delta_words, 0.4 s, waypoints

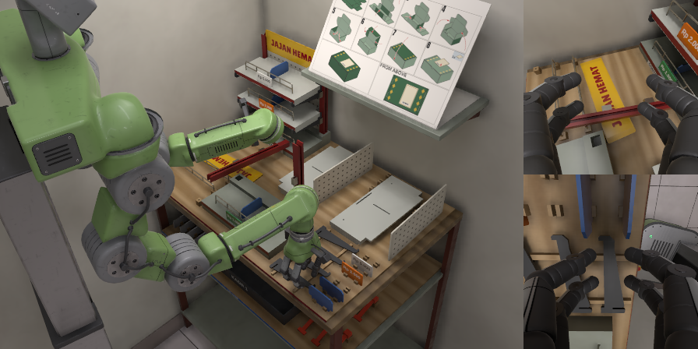R 32 1162 975, 0 100 0, -71 0 -70, 30, tips 18 -23 147, 18 23 147, -18 24 147, -18 -23 147. L -134 1015 1420, -36 58 73, 91 3 42, 71, tips 19 47 147, 18 -40 147, -18 -41 147, -18 42 147. Base. Camera 2062, -4 64 77, 100 6 0

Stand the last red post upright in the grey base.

R left 1 open 1t500500500i500500500m500500500r500500500 L right 6 down 19 away 9 tipnear 4 ccw 23 tipright 15 close 26t500484500i500512500m500512500r500488500 B500500500
